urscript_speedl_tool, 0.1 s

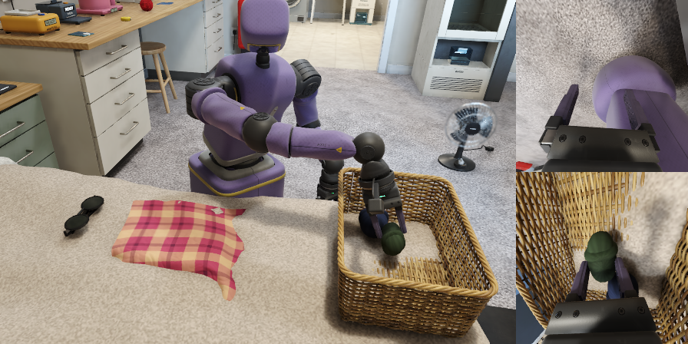R 282 508 637, 34 90 -28, -92 38 11, 37. L 241 765 1054, 0 100 0, -82 0 -57, 68. Camera 1148, 1 51 86, 100 -2 0

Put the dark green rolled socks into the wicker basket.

speedl(in_tool([-0.011, 0.026, 0.055, 0.00, 0.00, 0.00]), a=5) # right
rq_move(148) # right
speedl(in_tool([0.000, 0.000, 0.000, 0.00, 0.00, 0.00]), a=5) # left
rq_move(0) # left
